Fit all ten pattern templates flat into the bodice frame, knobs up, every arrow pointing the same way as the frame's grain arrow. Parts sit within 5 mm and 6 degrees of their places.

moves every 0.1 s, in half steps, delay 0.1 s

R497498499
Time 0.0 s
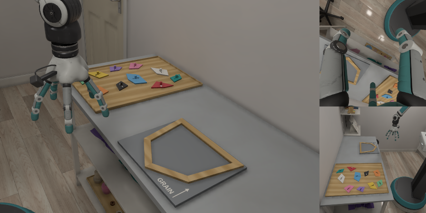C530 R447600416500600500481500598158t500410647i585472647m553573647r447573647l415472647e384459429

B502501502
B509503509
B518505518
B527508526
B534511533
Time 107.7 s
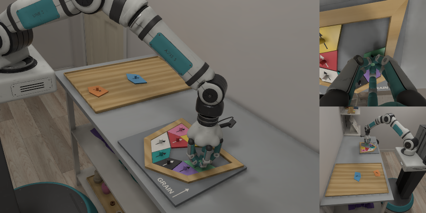C530 R539650427500600500455500411005t500489646i511496646m506509647r494509647l490497647e457534456

Rt500499500i500500501m500500501r500500501l500501500
R497500499i501500500m500501500r500501500l499500500
Rm500501500r500501500
R497502499t500500499i501500499m500501499r500501499l500500499
Rt500499499m501501499r500501499l500500499
R497494499t500496499i505499499m503504499r497504499l496499499
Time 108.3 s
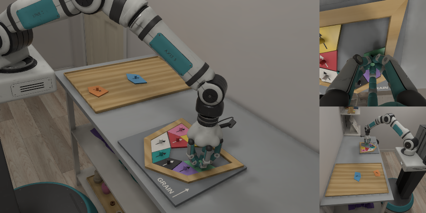C530 R539650427500600500455500411010t500487647i513496647m507510647r492510647l487496647e457534456

R497482499t500491499i509497499m506507499r494508499l491497499
R495464503i507498500m504506500r495506500
R492444511t500496500i504499500r497504500l495498500
R486432530t500500501i501500501m501501501l499500501
R474432554
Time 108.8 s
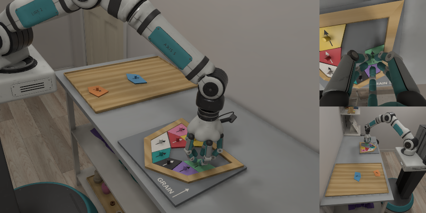C530 R539641428500600500455500411026t500478646i520494646m512517646r488517646l480493646e453527458

R463444579500498500500
R458462595r501500500
R455478603500498500500
R453490604
R451496603501496502500
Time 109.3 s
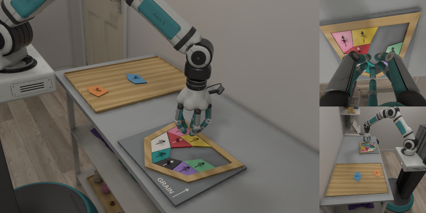C530 R529631451501600500456500410025t500479647i520494647m512517647r488517646l480494647e444512470

R452498602
R453498604
R453498604500498500500
R453498604
R452498602503496501500
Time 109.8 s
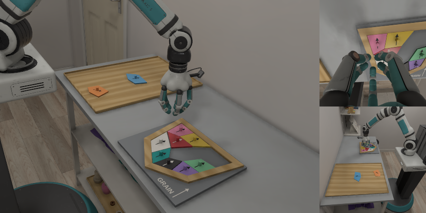C530 R517631479500600499458499409025t500479647i520494647m512517647r488517646l480494647e436504482

R452498602
R454498601
R454498601500498500500
R452498602
R452498602500498500500
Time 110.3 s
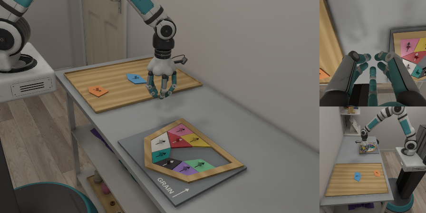C530 R506631504500600500460500408025t500479647i520494647m512517647r488517646l480494647e431501490

R454498601503496501500
R454498601
R454500601502498499500
R455498603500498500500
R455498603
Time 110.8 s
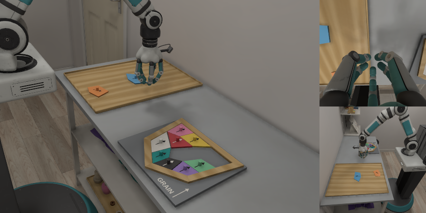C530 R492631534501600500463500407025t500479647i520494647m512517647r488517646l480494647e424499503

R454498601503498501500
R453500600503496501500
R456498600
R456498600500498500500
R457498593500498500500
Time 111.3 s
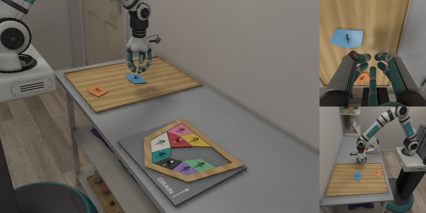C530 R480631562500600500465500406025t500479647i520494647m512517647r488517646l480494647e421502515

R464498581
R474498557503498501500
R485498531
R494498510
hold
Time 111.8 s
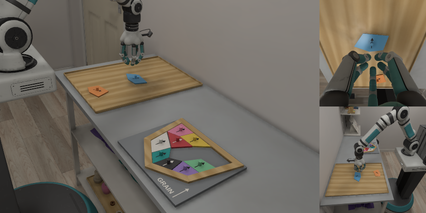C530 R473631579500600500466500406025t500479647i520494647m512517647r488517646l480494647e419504521

R499498498
hold
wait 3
R502498495
hold
hold
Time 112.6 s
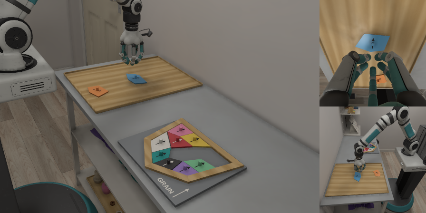C530 R473631579500600500466500406025t500479647i520494647m512517647r488517646l480494647e419504521

R501498497
hold
R501500497
R505512502
R510530506
R517554511
R521568514
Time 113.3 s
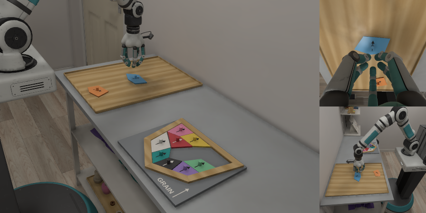C530 R475636580500600500466500406025t500479647i520494647m512517647r488517646l480494647e421506522

R517568511
R510558506
R504538500
R501518497
R499506498
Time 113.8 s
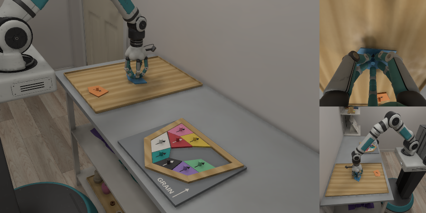C530 R478651582500600500466500406025t500479647i520494647m512517647r488517646l480494647e428516530

hold
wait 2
R500498496t500504500i496501500m497496500r501497501l504501500
Rt500505500i495501500m496495500r502496501l506502500
Rt500505500i495502500r503496500
Rt500505499i494502499m496495499r504495499l506502499
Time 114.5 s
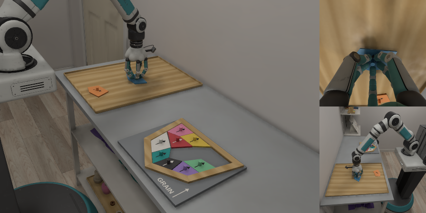C530 R478651582500600500466500406018t500483647i517495647m510513647r489515647l484495647e429516530

Rt500505499i495502499m496495499r504495499l506502499
Rt500505500i495502500m496495500r503495500l506502500
Rt500501500i495501500m499499500r503496500l501500500
Ri499500499m498498498r501498499l503501498
R501492497t500508495i488504492m492488491r508489492l514504491
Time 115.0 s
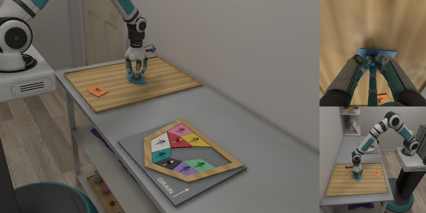C530 R478651582500600500466500406009t500487647i512496648m507510648r493510648l488496648e429516530

R501480497t500516490i479507484m485480483r513481484l524508483
R502460492t500521486i472509478m482475477r517476478l529510477
R507448483i473509479r516477479
R519444458m483476478r516478479l528509478
R531452434
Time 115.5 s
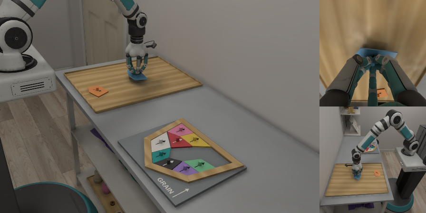C530 R479644581500600500466500406005t500489646i510497646m506508646r494508646l490497646e427512527

R543470414500498500500
R547486405
R549494401
R549496399500498500500
R549498399
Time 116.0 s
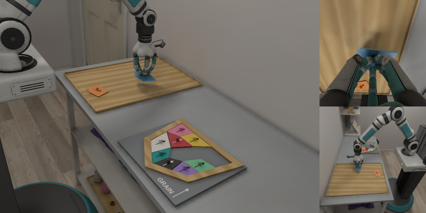C530 R491637556500600501467500406005t500489646i510497646m506508646r494508646l490497646e430506512

R547500400
R547498400497498499500
R549498401
R549498401500498500500
R547498400500498500500
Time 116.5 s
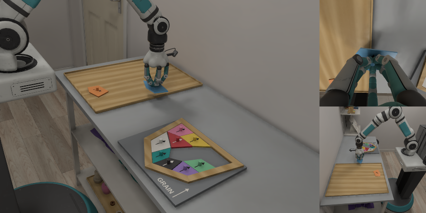C530 R505638530500600500469500405005t500489646i510497646m506508646r494508646l490497646e435506501

R547498400
R548498402499498498500
R548498402
R548498402500498500500
R547498400500498500500
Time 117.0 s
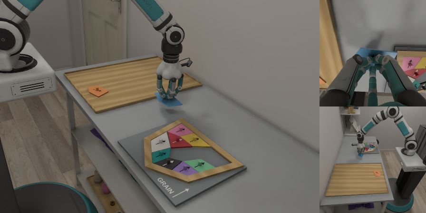C530 R516637507500600500470500404005t500489646i510497646m506508646r494508646l490497646e440508492

R548498402499498498500
R548498402499498498500
R548498402
R547498400498498501500
R548498402
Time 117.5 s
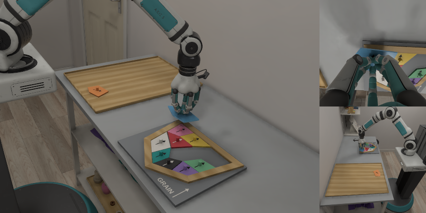C530 R530638480500600501472501404005t500489646i510497646m506508646r494508646l490497646e447514481

R548500402499498498500
R546502403499498498500
R546506403499498498500
R547514405499498498500
R541520415
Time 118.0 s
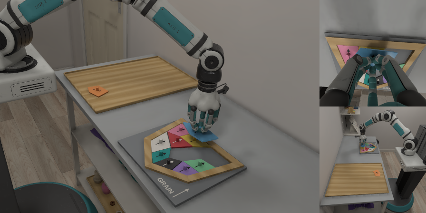C530 R544639452500600500474500403005t500489646i510497646m506508646r494508646l490497646e457529467

R531522431499498498500
R519516458
R508510480
R502502495
hold
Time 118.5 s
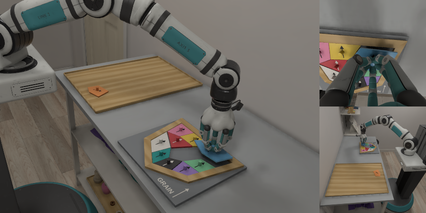C530 R550644439500600500475500403005t500489646i510497646m506508646r494508646l490497646e461538462

hold
Ri474507480m484476479
hold
hold
R496496502
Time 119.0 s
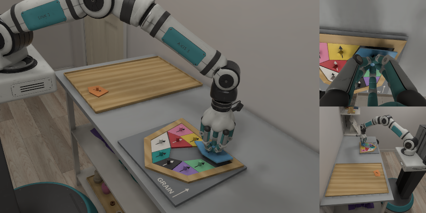C530 R551644439500600500475500403005t500489646i510496646m506508646r494508646l490497646e461538462

R496496505
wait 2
R497498499
hold
R497502499500498500500
R496510497500494500500
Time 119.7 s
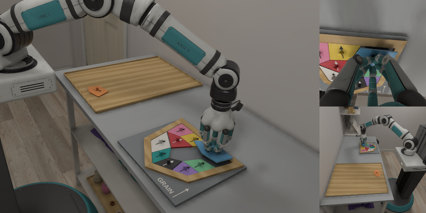C530 R550644439500600500475500403005t500489646i510496646m506508646r494508646l490497646e461538462

R496516497500494500500
R497518499
R498516501
R498512501
R498506501
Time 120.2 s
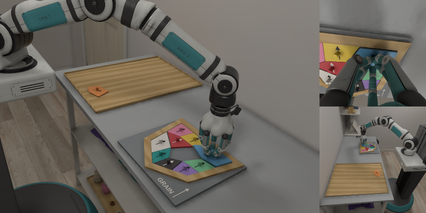C530 R550649439500600500478500402005t500489646i510496646m506508646r494508646l490497646e462541461

R500504500
hold
R500498500
Rt500520486i474508480m484477480r516479481
hold
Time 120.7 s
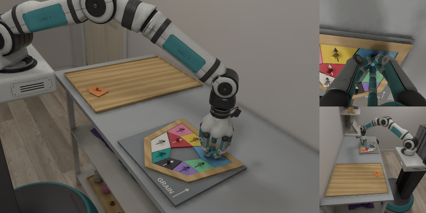C530 R551650439500600500478500402005t500489646i510496646m506508646r494508646l490496646e462542461

hold
R499500498t500512493i485505490m490486490r509487490l517505489
Rt500501499i498500499m499498499r501499499l502500499
Rt500499500i501500500m501500500r500501500l499500500
Rm501500500
Rt500500499i501500499m501501499r500500499l500500499
R498498501t500500499r500501499l500500499
R498490501t500496499i504499499m503504499r498503499l497499499
R496476502t500492500i506498500m504506500r495507500l493498499
R491454505i506498501l492498499
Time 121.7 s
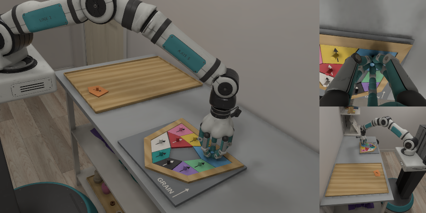C530 R551649439500600500478500402011t500485646i513495645m508510646r492511646l486495647e462542461

R483436511500498500500t500497501m503504501r497504501l495499501
R464428530500496500500i502500501l498499501
R442434549500496500500
R426450564500496500500l501500500
R416470572501494502500
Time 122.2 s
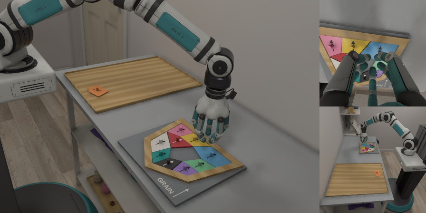C530 R544635444501600500480500402025t500479646i519494646m512516646r488516646l480493647e455526465

R413486575501492502500
R413494575501492502500
R412498574500492500500
R412498574500494500500
R413498575501494502500
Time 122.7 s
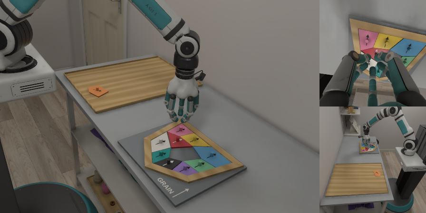C530 R519631466501600500487500401025t500480646i519494646m512516647r488516646l480494646e437505476

R413498575501492502500
R412498574501492502500
R414498573501492502500
R414498573501492502500
R415498575500494500500
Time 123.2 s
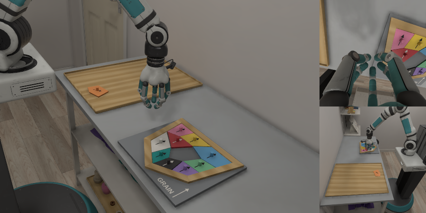C530 R496631486500600500494500400025t500480646i519494646m512516647r488516646l481494646e423496484

R412498574500494500500
R412498574503492501500
R414498573503492501500
R414498573501494502500
R414498573501494502500
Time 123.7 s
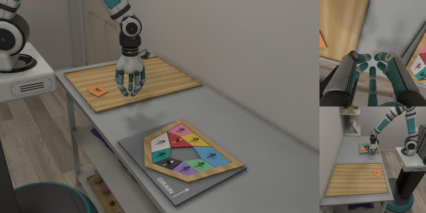C530 R476631504500600500500500400025t500480646i519494646m512516647r488516646l481494646e411491489

R414498573501492502500
R417498574503492501500
R417500574503492501500
R415500575501492502500
R416498572501494502500
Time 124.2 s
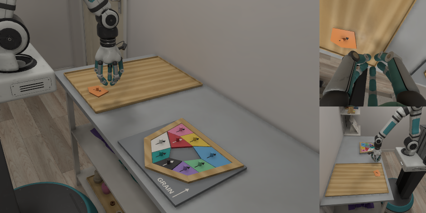C530 R451631526500600500508500400025t500480646i519494646m512516647r488516646l481494646e397488492

R427498564501494502500
R440498552
R461498534503498501500
R483498516
hold
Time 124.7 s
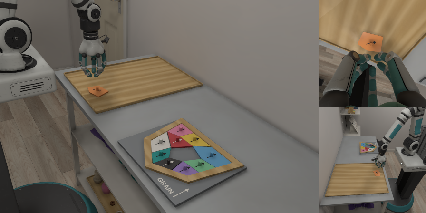C530 R435631540501600500512500401025t500480646i519494646m512516647r488516646l481494646e393487494

R500500500
hold
hold
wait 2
R503498496
R502500495
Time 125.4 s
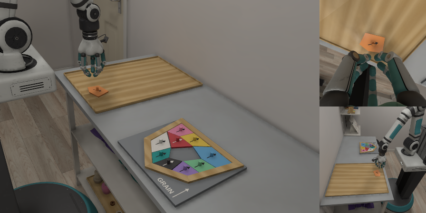C530 R435631540500600500512500401025t500480646i519494646m512516647r488516646l481494646e393487494

R502500495
hold
hold
R505514504
R507532510
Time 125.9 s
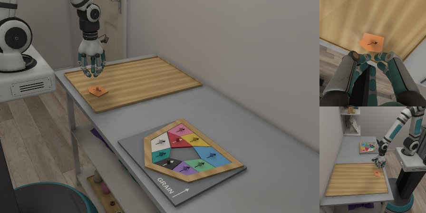C530 R435631540500600500512500401025t500480646i519494646m512516647r488516646l481494646e395488495

R510554519
R512568523
R509568518
R507558510
R504538503
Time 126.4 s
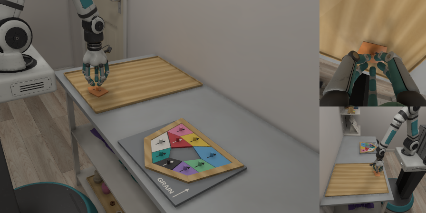C530 R438645545500600500512500401025t500480646i519494646m512516647r488516646l481494646e406493508

R499520498
R498506496
hold
hold
Rt500503500i497501500m498498500r502498500l503501500
R499500498t500505500i496501500m497496500r503496500l504502500
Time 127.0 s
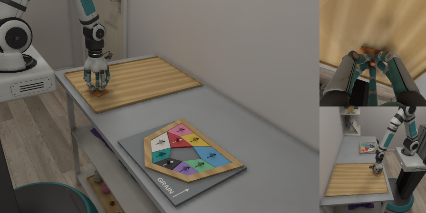C530 R438651545500600500512500401024t500480646i519494646m512516647r488516646l481494646e410496513

Ri496501500l505502500
Rt500505500i495502500m497496500r503496500l505502500
Rt500505500i495502500m497496500r503496500l505501500
R501498497t500505500i495502500m497496500r503496500l505501500
Rt500505500i495502500m496496500r503496500l505502500
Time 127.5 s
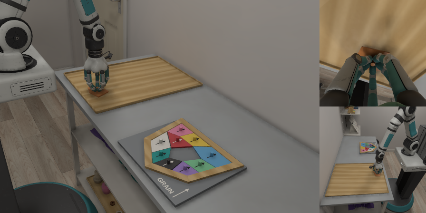C530 R438651545500600500512500401011t500487647i513496647m508511647r492511647l487496647e410496513

Rt500500499m499499500r501499500l504501500
R499490498t500508495i489504493m493490493r507490493l512504493
R501480497t500516490i479507484m487481484r514481484l522507484
R505462493500498500500t500521486i472509476m482475476r518475477l529509476
R511450483500496500500m483476477r517476478
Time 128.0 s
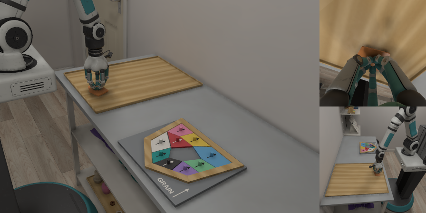C530 R438649545500600500512500401006t500489646i510497646m507509647r493509647l490497647e407494510

R528448463500494500500i473508479r517477478l527509478
R545454444500490500500
R561470427500484500500m484477478
R568486419498480501500
R572496414498478501500
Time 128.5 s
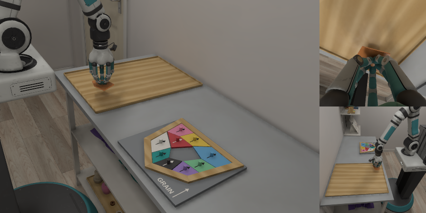C530 R449638532500600501522501402006t500490646i510497646m506509646r493509646l490497647e405490497

R572498414499478498500
R572500414499478498500
R572500414499478498500
R574500413499478498500
R574500413497478499500
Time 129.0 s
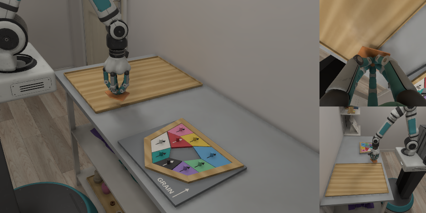C530 R468638510500600501541501409006t500490646i510497646m506509646r493509646l490497646e414492491

R572500414497478499500
R572500414499478498500
R572500414499478498500
R572500414497478499500
R572498414497478499500
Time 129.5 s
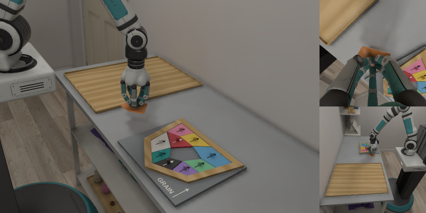C530 R488638487500600501558501419006t500490646i510497646m506509646r493509646l490497646e425497483

R570498415500480500500
R570498415500480500500
R570500415499478498500
R570500415499478498500
R570500415499478498500m484477479l527510477
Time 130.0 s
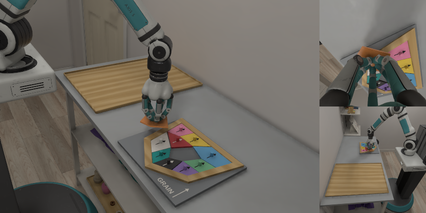C530 R507638465500600501573501432006t500490646i510497646m506509646r493509646l490497646e437505473

R571506417499480498500
R568514419499480498500
R561522427499484498500
R550522440499488498500
R529516462499492498500
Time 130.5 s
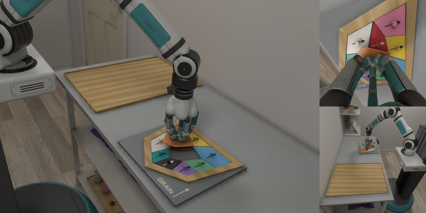C530 R525642444500600501584501445006t500490646i510497646m506509646r493509646l490497646e448518463

R513510482
hold
hold
hold
hold
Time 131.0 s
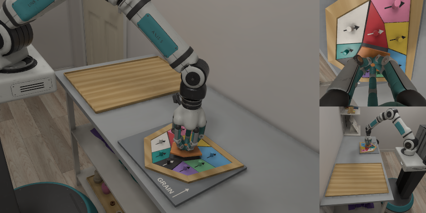C530 R529644440500600500585500448006t500490646i510497646m506509646r494509646l490497646e450520462

hold
R496496505
hold
hold
hold
R497506499500496500500
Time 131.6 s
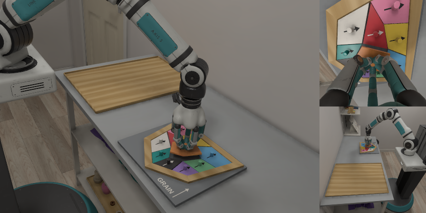C530 R528644440500600500585500448006t500490646i510497646m506509646r494509646l490497646e450520463

R496516500500492500500
R496520500t500518488l528509477
R498518501
R498512501
R498508501
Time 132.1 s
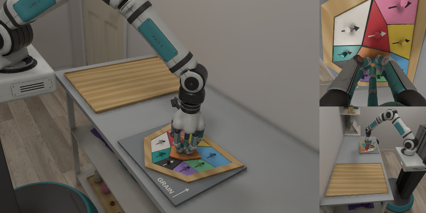C530 R528649440500600500587500451005t500490646i510497646m506509646r494509646l490497646e451522462

R497504499
R497502499
hold
hold
hold
R496500502t500510495i486504491m491487491r509488491l515505490
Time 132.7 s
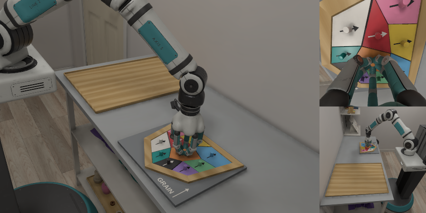C530 R528650440500600500587500451005t500490646i510497646m506509646r494509646l490497646e452523462

Rt500500499i499500500m500499500r500499500l501500500
Rt500499500i501500500m500501500r500501500l499500500
hold
Rt500500499i500500499m500500499r500500499l500500499
R498498501t500499499i500500499m501500499r500500499l500500499
R497486499t500495499i505498499m503504499r497503499l496498499
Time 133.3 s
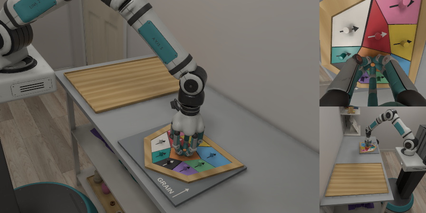C530 R528650440500600500587500451011t500487646i512496646m508511647r492511647l487496647e452523462

R497468499t500490500i509497499m506507499r495507499l491497499
R494442501t500487501i513496500m507510500r493510500l488496500
R484422504t500488501i512496501m507510501r493510501l488496501
R467410506t500489501i511496501m507510501r493510501l488496501
R449408511t500491501i510496501m506509501r494509501l490497501
